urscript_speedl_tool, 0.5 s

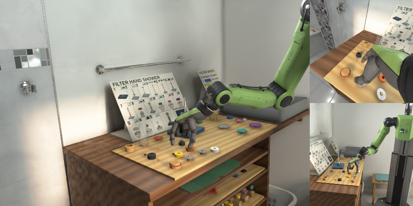R 74 351 930, -24 92 -32, -80 0 60, 36, tips 14 12 124, 15 82 126, 6 44 74, -10 40 66. Base. Camera 427, -1 21 98, 100 6 0

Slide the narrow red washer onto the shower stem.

speedl(in_tool([0.077, -0.013, 0.054, 0.09, -0.05, -0.22]), a=5)
rq_move(159)
set_thumb([0.000, 0.000, 0.000])
set_index([0.000, 0.000, 0.000])
set_middle([0.000, 0.000, 0.000])
set_ring([0.000, 0.000, 0.000])
set_base([0.000, 0.000, 0.000])
